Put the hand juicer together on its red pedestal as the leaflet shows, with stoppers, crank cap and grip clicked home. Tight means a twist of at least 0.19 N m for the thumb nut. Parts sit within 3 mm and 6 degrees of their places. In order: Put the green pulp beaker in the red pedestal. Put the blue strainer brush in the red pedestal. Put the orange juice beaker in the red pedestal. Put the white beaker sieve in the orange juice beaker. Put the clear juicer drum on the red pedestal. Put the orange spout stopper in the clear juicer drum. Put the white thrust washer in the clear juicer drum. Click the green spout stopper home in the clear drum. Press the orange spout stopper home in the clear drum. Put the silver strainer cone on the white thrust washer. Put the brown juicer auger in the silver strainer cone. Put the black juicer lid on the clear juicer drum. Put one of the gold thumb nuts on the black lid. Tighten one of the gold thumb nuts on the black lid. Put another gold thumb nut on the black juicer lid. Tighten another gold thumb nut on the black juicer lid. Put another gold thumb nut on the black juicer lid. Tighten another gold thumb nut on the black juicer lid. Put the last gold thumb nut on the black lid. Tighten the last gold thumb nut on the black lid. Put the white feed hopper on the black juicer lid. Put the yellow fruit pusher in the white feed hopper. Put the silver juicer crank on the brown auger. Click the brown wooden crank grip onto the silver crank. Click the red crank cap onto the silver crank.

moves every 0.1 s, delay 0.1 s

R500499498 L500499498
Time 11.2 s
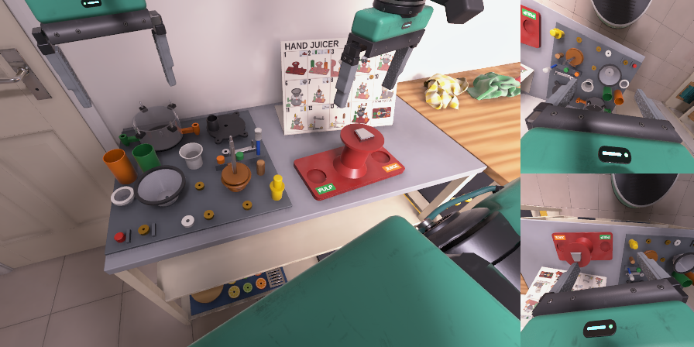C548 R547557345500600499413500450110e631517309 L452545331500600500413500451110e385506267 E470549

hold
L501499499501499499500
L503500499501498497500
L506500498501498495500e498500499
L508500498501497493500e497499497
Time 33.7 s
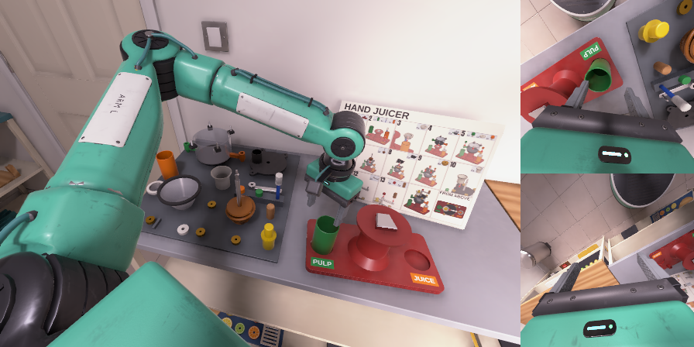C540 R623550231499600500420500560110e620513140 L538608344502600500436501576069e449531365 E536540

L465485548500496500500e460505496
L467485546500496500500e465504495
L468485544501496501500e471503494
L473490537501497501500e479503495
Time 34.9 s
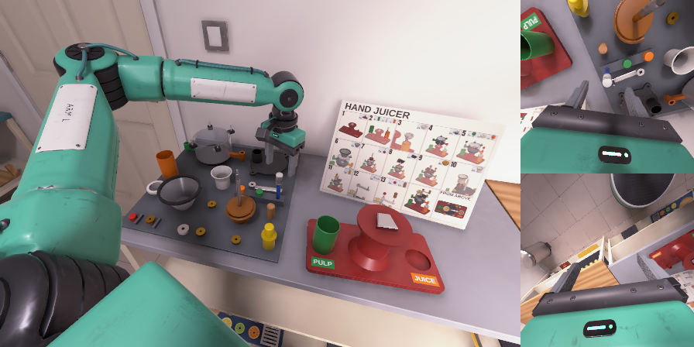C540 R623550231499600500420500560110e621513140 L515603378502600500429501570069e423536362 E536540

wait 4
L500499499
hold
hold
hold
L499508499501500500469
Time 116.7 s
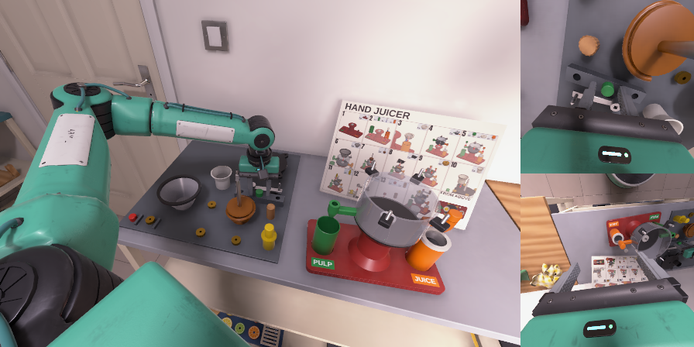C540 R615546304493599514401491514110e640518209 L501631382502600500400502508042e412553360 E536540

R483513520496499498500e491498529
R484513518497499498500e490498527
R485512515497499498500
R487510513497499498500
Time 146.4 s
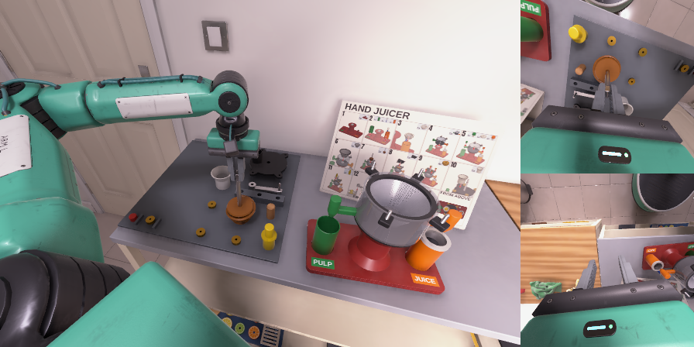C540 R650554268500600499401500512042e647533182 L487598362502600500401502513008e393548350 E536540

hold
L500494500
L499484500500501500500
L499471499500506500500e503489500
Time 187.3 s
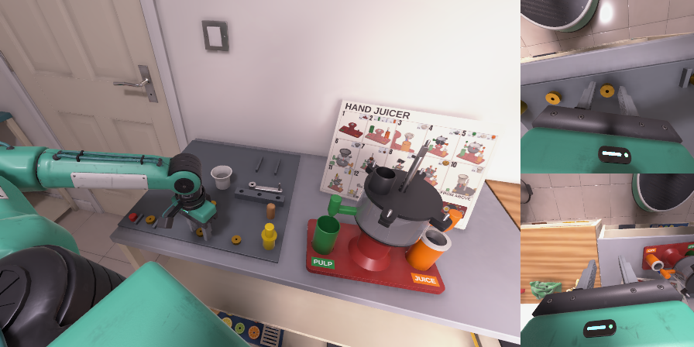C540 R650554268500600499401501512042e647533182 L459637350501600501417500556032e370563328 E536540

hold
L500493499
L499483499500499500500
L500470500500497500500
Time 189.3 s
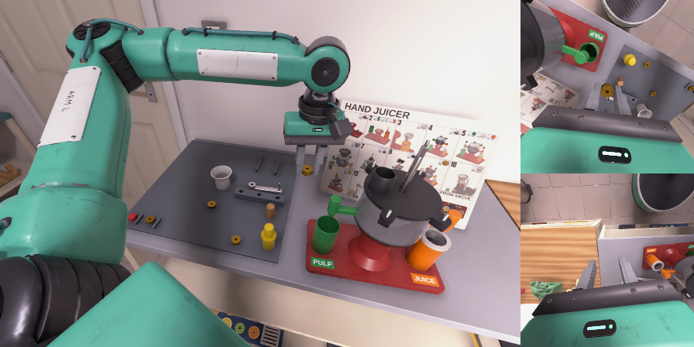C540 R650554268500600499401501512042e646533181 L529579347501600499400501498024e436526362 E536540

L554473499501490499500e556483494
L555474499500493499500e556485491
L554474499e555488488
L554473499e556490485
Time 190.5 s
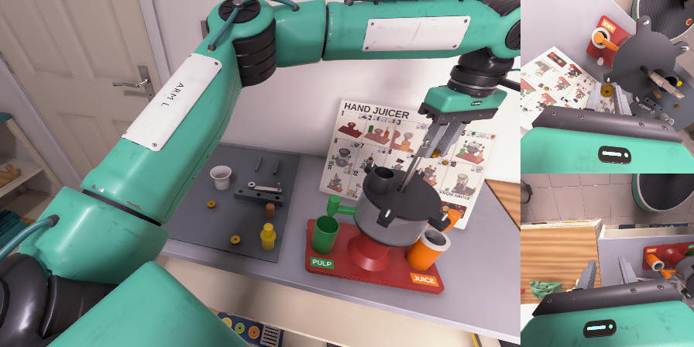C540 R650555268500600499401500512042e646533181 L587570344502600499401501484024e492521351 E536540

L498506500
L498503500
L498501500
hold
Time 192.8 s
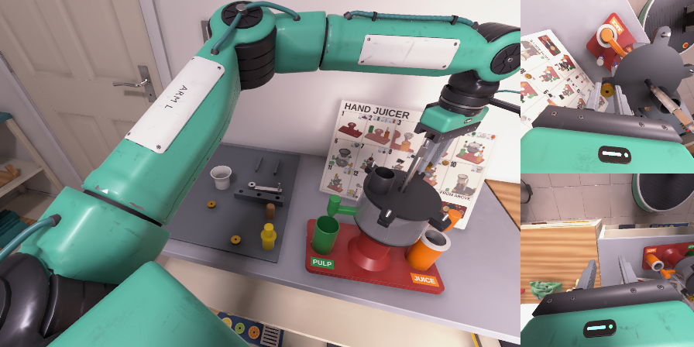C540 R650555268500600499401500512042e646533181 L587576344501600499413500450024e493520350 E536540

L499501500500467500500
hold
hold
hold
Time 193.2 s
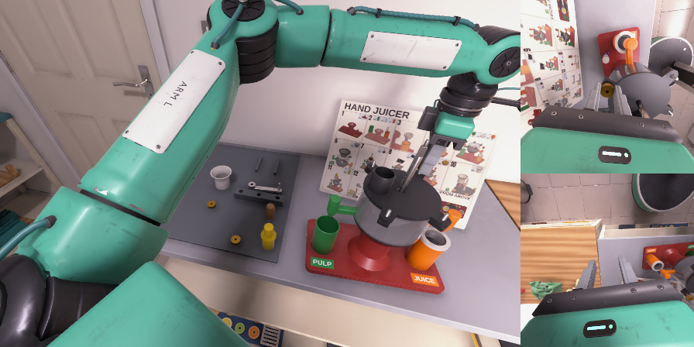C540 R650554268500600499401500512042e646533181 L587577344501600499449499414024e493518349 E536540

L498501499500510500500
L498503499500522499500e502505502
L498504499500536499500
L498502499500547500500
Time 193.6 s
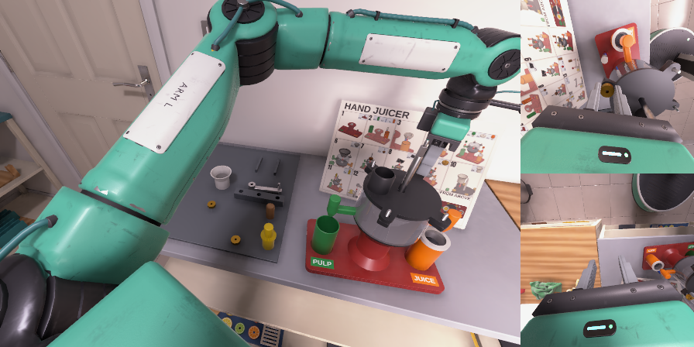C540 R650554268500600499401500512042e646533181 L587578344501600499435500424024e493519350 E536540

L498501499499552500500e503513505
L498500499499554500500
L498500500500555500500
L498500500499555500500e502513504
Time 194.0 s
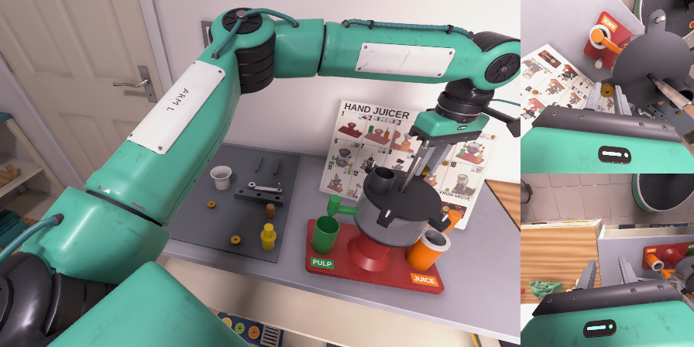C540 R650555268500600499401500512042e646533181 L587579344501600499400501490024e493524352 E536540

L498500500499554500500
L498500500500554500500e501511503
L498500500500555499500
L498500500499555500500e502510502
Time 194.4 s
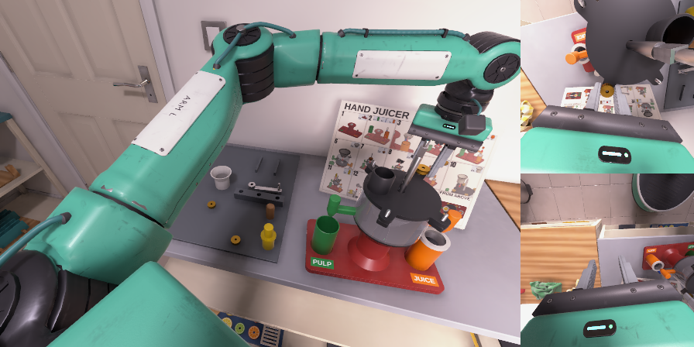C540 R650555268500600499401500512042e646533181 L587579344501600499426501567024e493528354 E536540

L498500500499554500500
L498500500500554500500e503509502
L498500501500554500500
L498499501499555500500e503509501
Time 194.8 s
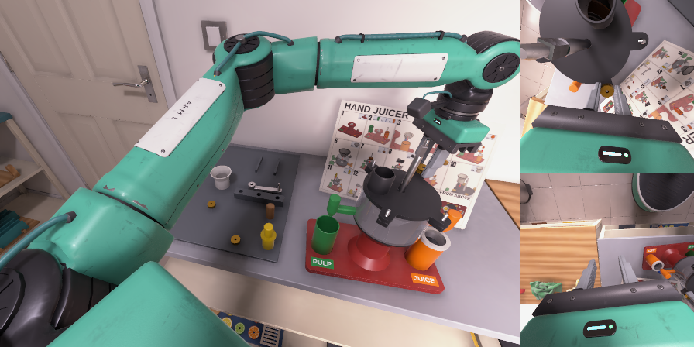C540 R650555268500600499401500512042e646533181 L586579344501600499510501599024e493533355 E536540

L498499500499554500500
L499499500500554500500e502509501
L499499500500554500500
L499499500499554500500e503506500
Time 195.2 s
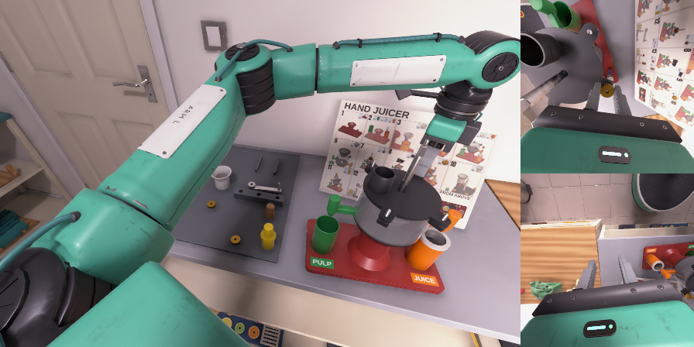C540 R650555268500600499401500512042e646533181 L586579345501600499581500559024e494536356 E536540

L499499500499554500500
L499499500500554500500
L499499500500555500500e502507500
L499499500499554500500
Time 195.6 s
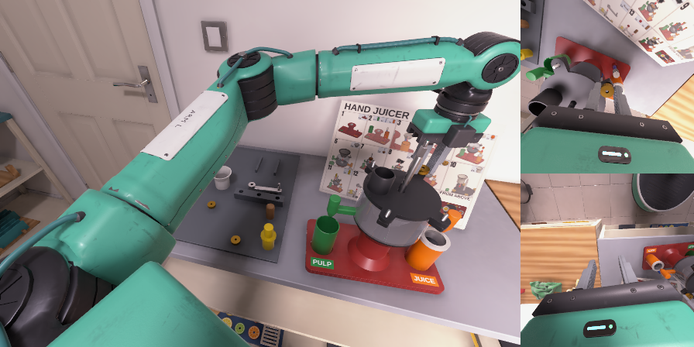C540 R650555268500600499401500512042e646533181 L587579345501600499598499480024e494539356 E536540

L500499499499554500500e503504499
L500499499500554499500
L500499499500554499500
L499499499499550499500e502505500
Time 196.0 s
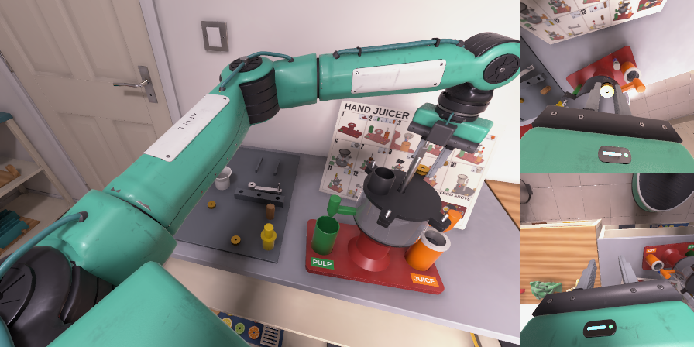C540 R650555268500600499401500512042e646533181 L587579345500600499559499420024e495540356 E536540

L499499499499531499500
L499499499500511500500
hold
hold
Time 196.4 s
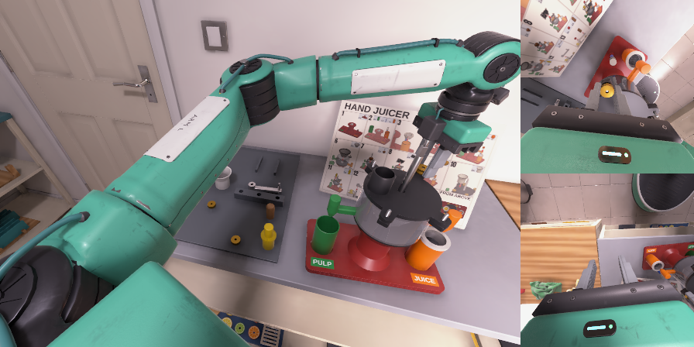C540 R650554268500600499401500512042e646533181 L587579344500600499515499401024e495541356 E536540

L499499500500497499511
L499499500500491499500
L498499500500473500500
L498499499500454500500e501497499
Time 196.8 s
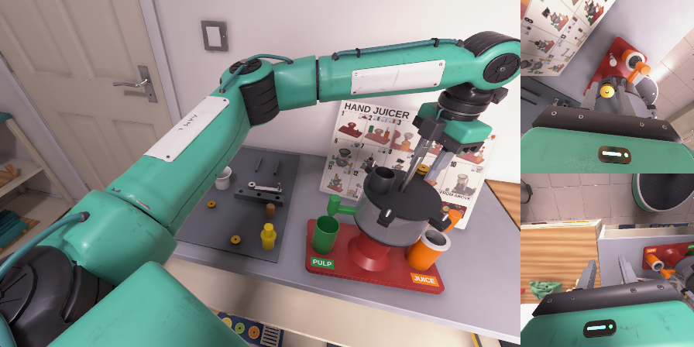C540 R650555268500600499401500512042e646533181 L587579345501600499526499404035e495541356 E536540

L498499499500446500500
L498499500500445500500e502494498
L499499500500445500500
L499498500500444500500
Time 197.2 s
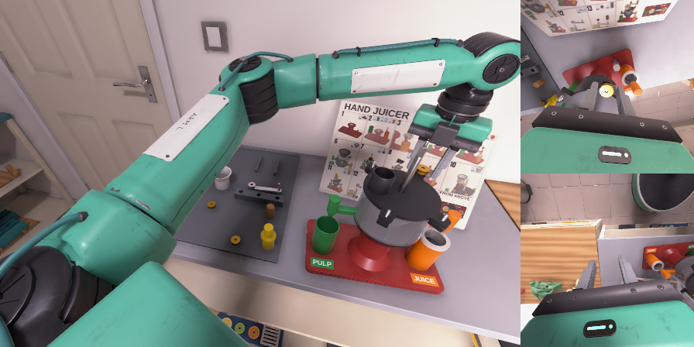C540 R650555268500600499401500512042e646533181 L587579345501600499588499453035e495539356 E536540

L498499499500444500500e502494498
L498499500501445500500
L498499500501445500500
L498499499500446500500e501494498
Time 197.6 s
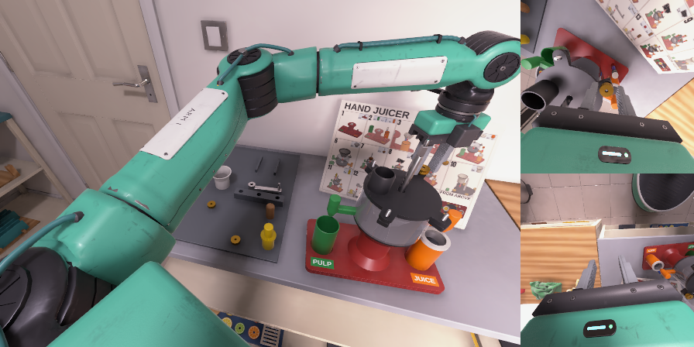C540 R650554268500600499401500512042e646533181 L587579345501600499597499526035e494536356 E536540

L498499500500445500500
L498499500500445500500
L499499500500445500500e500495498
L499499500500445500500
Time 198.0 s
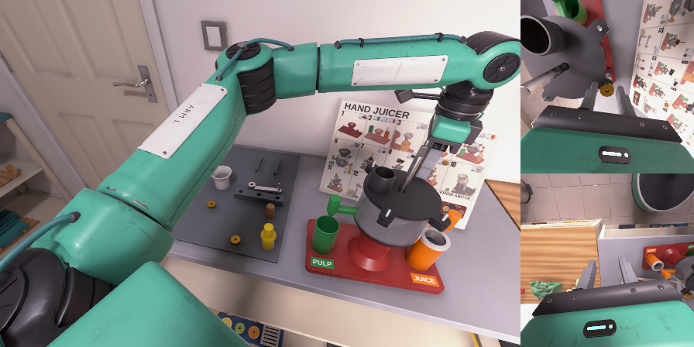C540 R650554268500600499401500512042e646533181 L587579345501600499545500589035e494534355 E536540

L498499499500445500500e501492497
L498499499500445500500
L498498499500446500500
L498499500500445500500e500492497
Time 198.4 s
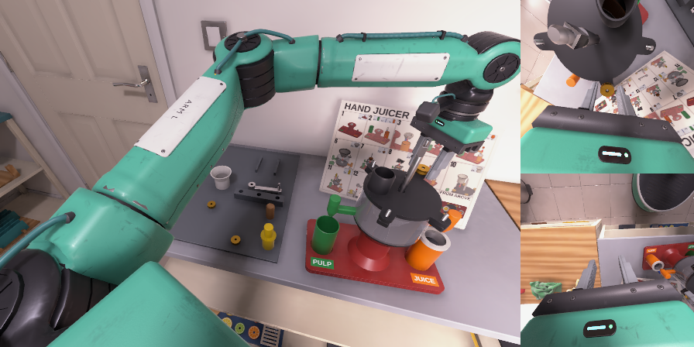C540 R650555268500600499401500512042e646533181 L587579344501600499463501593035e493530354 E536540

L498499500500444500500
L498499499500445500500e502491496
L498499500500445500500
L498499500501446500500
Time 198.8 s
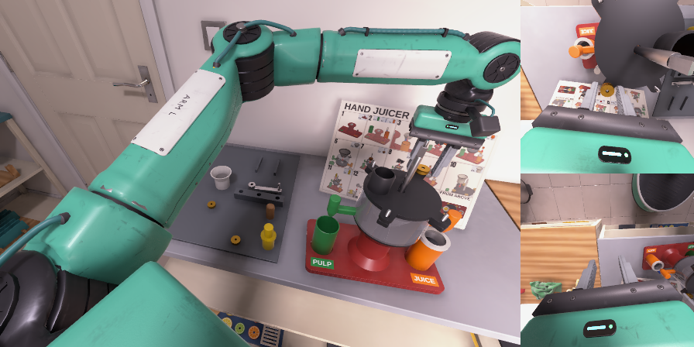C540 R650555268500600499401500512042e646533181 L587579344501600499406501533035e493526353 E536540

L498499500501445500500e503489494
L499498500500445500500
L499498500500445500500
L498499500500449500500e502491495
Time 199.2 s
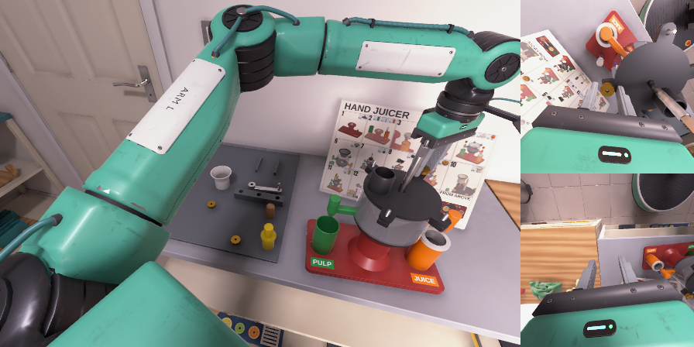C540 R650555268500600499401500512042e646533181 L587579344501600499413500452035e493521351 E536540

L498499499500468500500
hold
L498500500500499500500
hold
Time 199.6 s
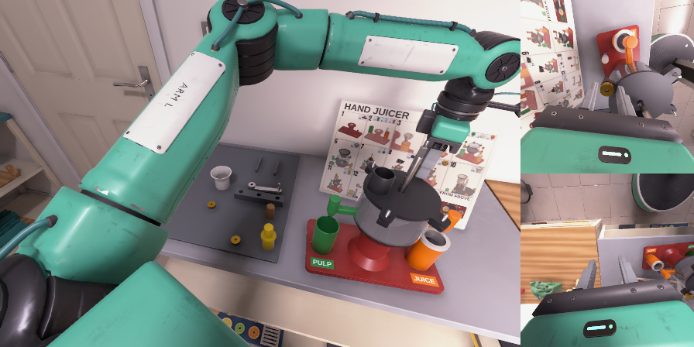C540 R650555268500600499401500512042e646533181 L587579344501600499445499416035e493519350 E536540

L498499500500501500480
L499499499500504499500
L499499499500511499500
L499499499500530500500
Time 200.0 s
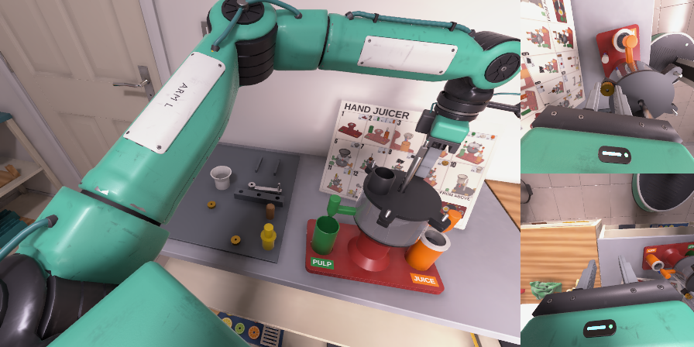C540 R650555268500600499401500512042e646533181 L587579345501600499444500417025e492519350 E536540

L499499499500548500500e502512504
L499499499499556499500
L498499499499559499500e502513505
L498499499499559500500
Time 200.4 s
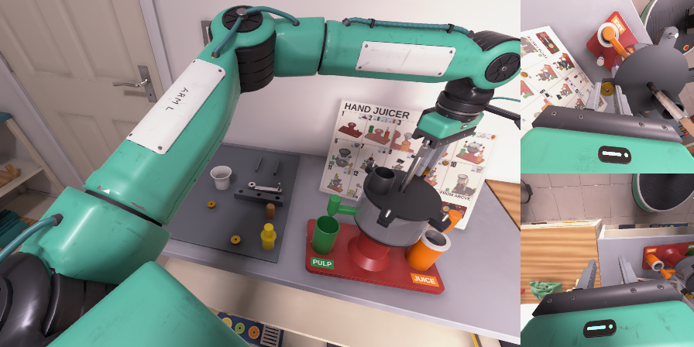C540 R650555268500600499401500512042e646533181 L587579344501600499406500467025e493523352 E536540

L498499499500557500500e503512503
L498499499500558500500
L498499499499559500500e503511503
L498499500499557500500
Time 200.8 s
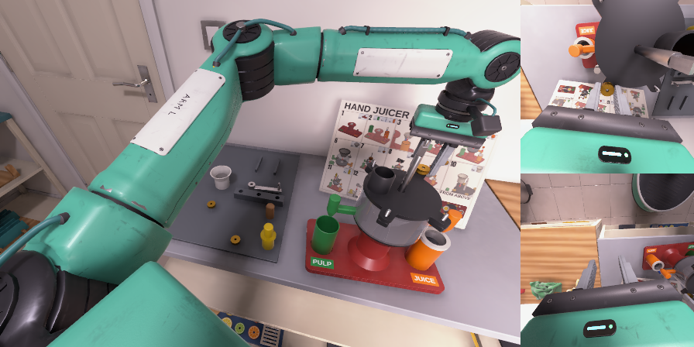C540 R650554268500600499401500512042e646533181 L587578344501600499415501553025e493527353 E536540

L498499500499557500500e502510502
L498499500499558499500
L498499500500558499500
L498499500500558500500e503508501
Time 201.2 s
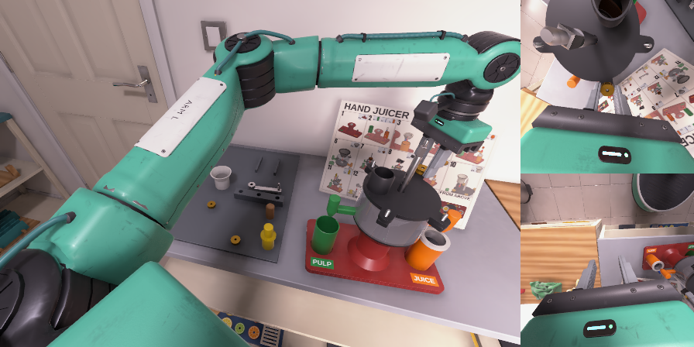C540 R650555268500600499401500512042e646533181 L587579345501600499488501599025e493532355 E536540

L498499500500558500500
L498499499500558500500e503508501
L498499500500558500500
L498499500499558500500e503507500
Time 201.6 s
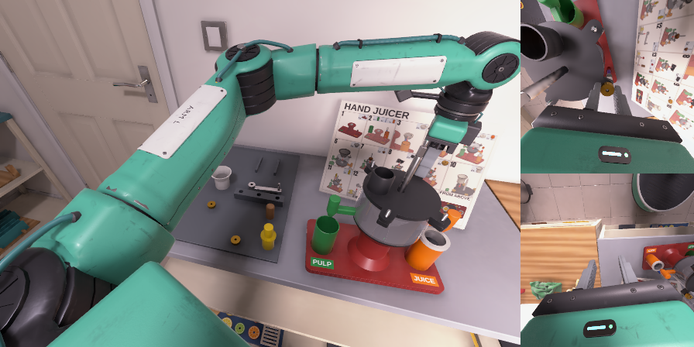C540 R650555268500600499401500512042e646533181 L587579345501600499569500572025e493535356 E536540

L498499500499558500500
L499499500500558500500
L499499500500558500500e504507500
L499499500500558500500
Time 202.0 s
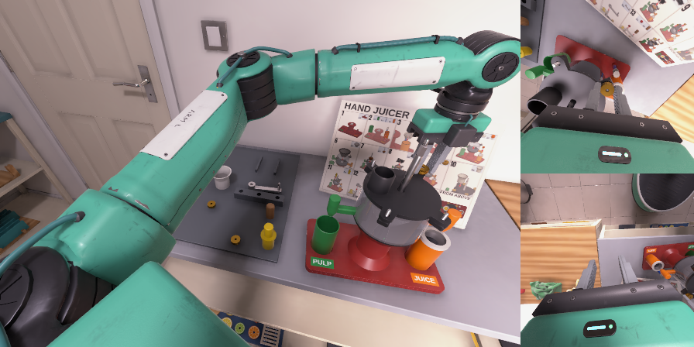C540 R650554268500600499401500512042e646533182 L586579345501600499600499491025e494538356 E536540

L499499500500558500500e503503499
L499499500500557500500
L499499500499554499500
L500499500499533499500
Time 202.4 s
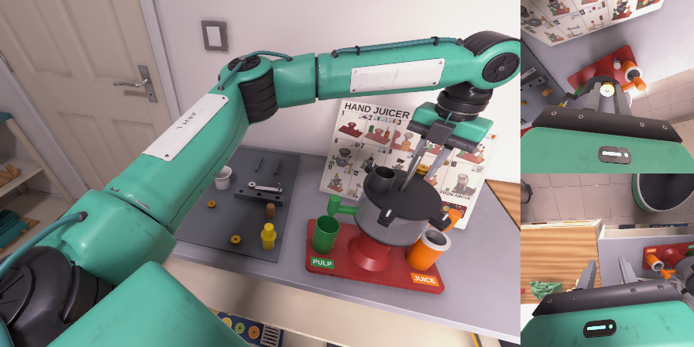C540 R650554268500600499401500512042e646533182 L586579345501600499556499417025e494540357 E536540

L500499499500511500500
hold
hold
L499499500500497499510
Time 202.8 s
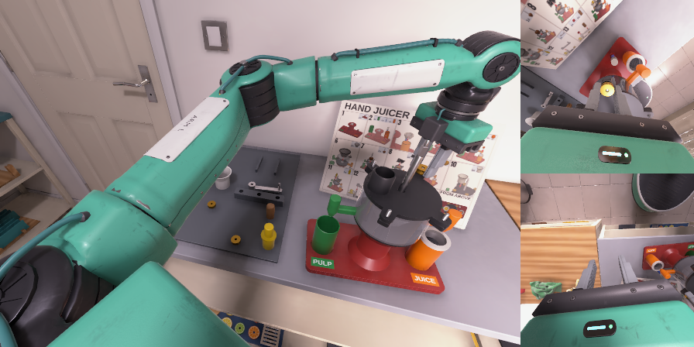C540 R650554268500600499401500512042e646533181 L586579345500600499530499404025e495542357 E536540

L499499500500490499500e499497500
L499499500500471500500
L499499499501452500500
L498500499501443500500e501494498
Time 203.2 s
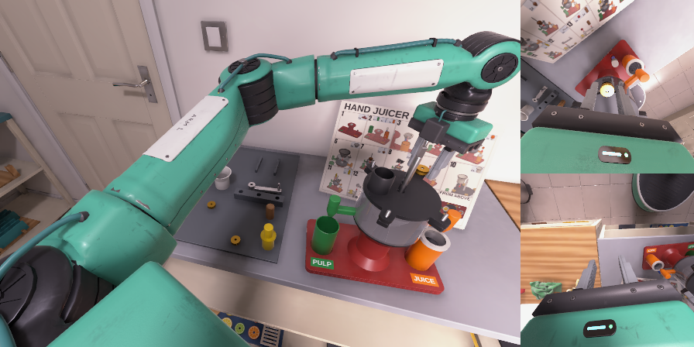C540 R650555268500600499401500512042e646533181 L587579345501600499549499413035e494541357 E536540

L498499500500442500500
L498498500500442500500
L499499499500441500500e501495498
L499499499500441500500
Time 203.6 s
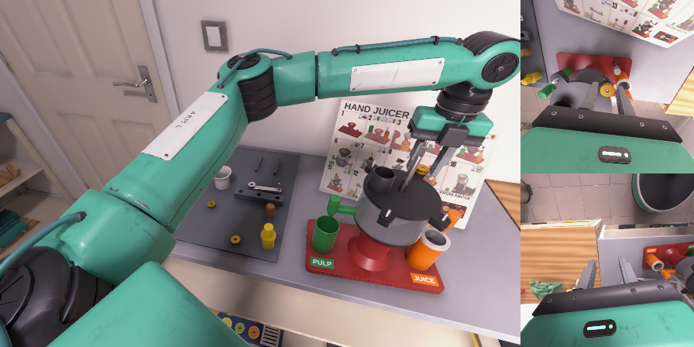C540 R650554268500600499401500512042e646533181 L586579345501600499600499493035e494538356 E536540

L498499499500442500500e501493498
L498499500501443500500
L498498500501442500500
L499499499500442500500e502493497
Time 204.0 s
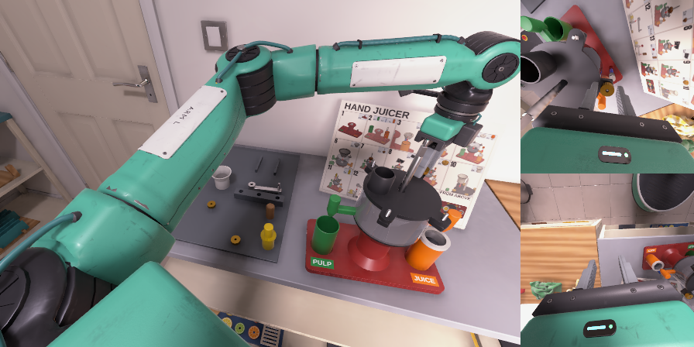C540 R650554268500600499401500512042e646533181 L587579345501600499576500565035e493535356 E536540

L499499500500441500500
L499499500500442500500
L498499499500443500500e501493497
L498499500500443500500
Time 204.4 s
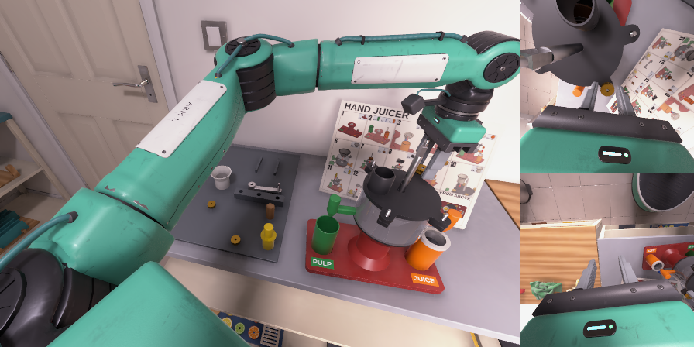C540 R650555268500600499401500512042e646533181 L587579344501600499485501599035e493531355 E536540

L498499500500441500500e501492497
L498499500500441500500
L499498499500443500500e501491496
L499499500501442500500
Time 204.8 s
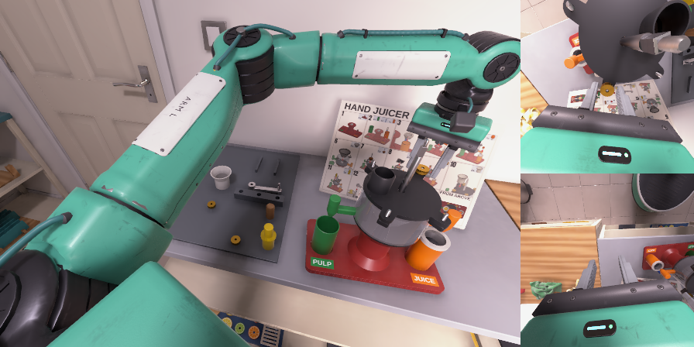C540 R650555268500600499401500512042e646533181 L587579345501600499420501560035e493528354 E536540

L498499500501442500500
L498499500500442500500e501492496
L498498500500441500500
L499498499501442500500e503488493
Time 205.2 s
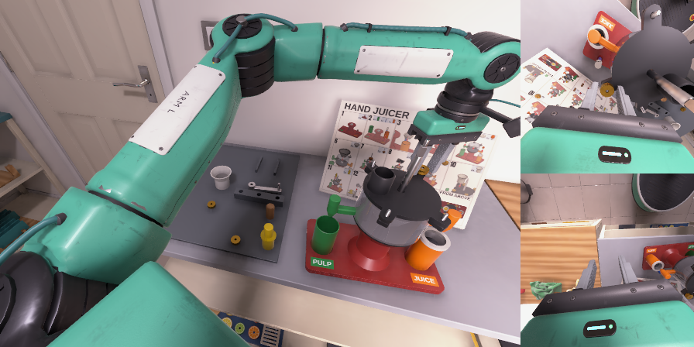C540 R650555268500600499401500512042e646533181 L587579345501600499407500464035e493523351 E536540

L499499499501447500500
L498499500500467500500
L498499500500488499500
hold
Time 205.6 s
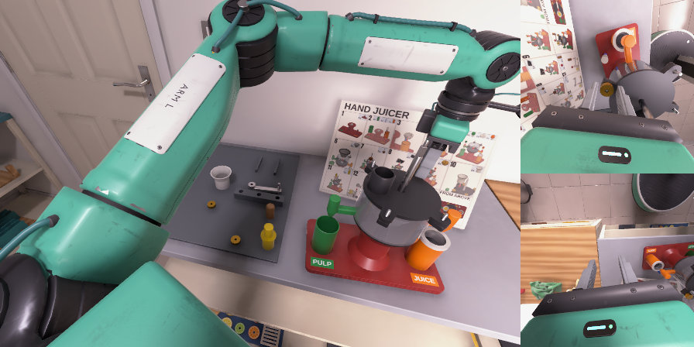C540 R650555268500600499401500512042e646533182 L587579345500600499444499417035e493519350 E536540

hold
L499499500500505500481
L499500500500512500500
L498500499500530500500e503506502
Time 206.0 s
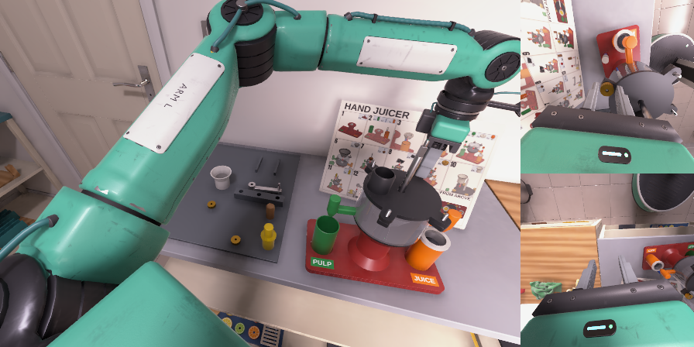C540 R650555268500600499401500512042e646533181 L587578345501600499443500418025e493520350 E536540

L498500499500548500500
L498500500499556500500e502514505
L498500500499558500500
L498500500499558500500e502513504
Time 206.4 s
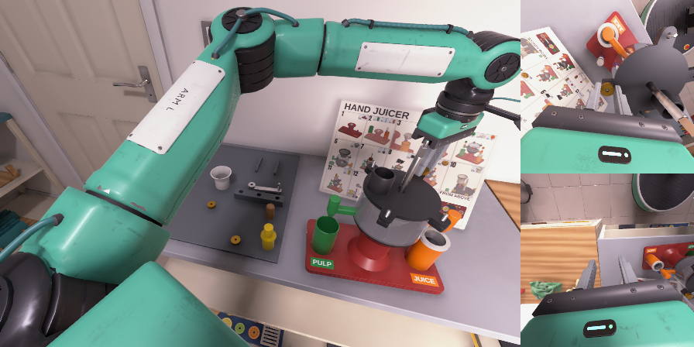C540 R650555268500600499401500512042e646533181 L587579344501600499405501467025e493523352 E536540

L499500500500557500500
L499500500500558500500e502512503
L499500500499558500500
L499500500499558500500e502510502
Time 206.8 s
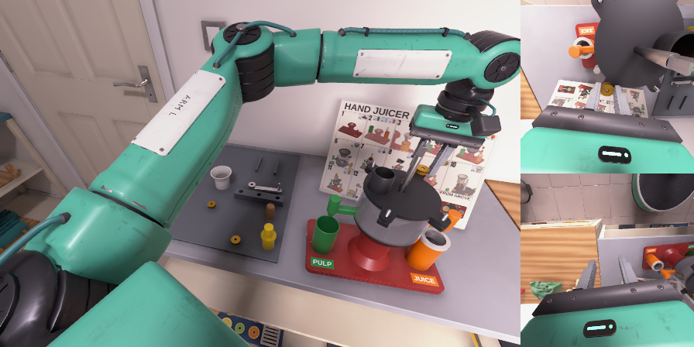C540 R650555268500600499401500512042e646533181 L587579345501600499415501553025e493528354 E536540

L499500500499558499500
L499500500500558499500
L499500499500557499500e503509502
L499500499499558500500
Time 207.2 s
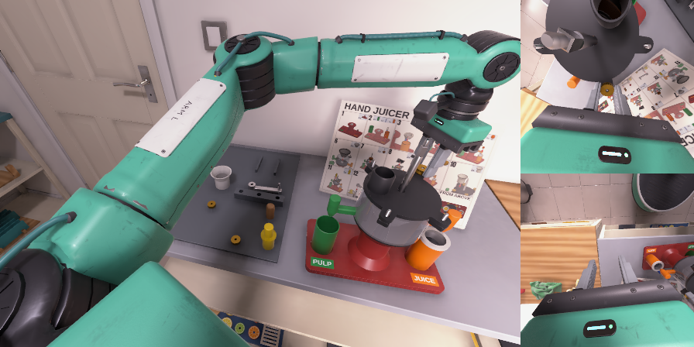C540 R650554268500600499401500512042e646533182 L587579345501600499488501599025e493532355 E536540

L499500499499558500500e503509501
L499500499500557500500
L499500499500558500500e502509501
L499500499499558500500
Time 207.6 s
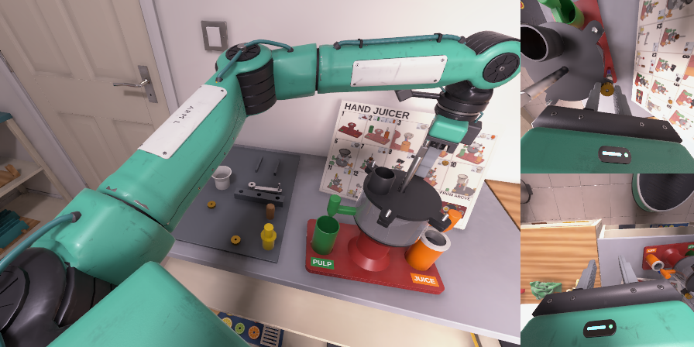C540 R650555268500600499401500512042e646533181 L587579345501600499569500572025e494535356 E536540

L499500499499558500500e502506500
L499500499499558500500
L499500499500558500500
L499500499499558499500e502507501
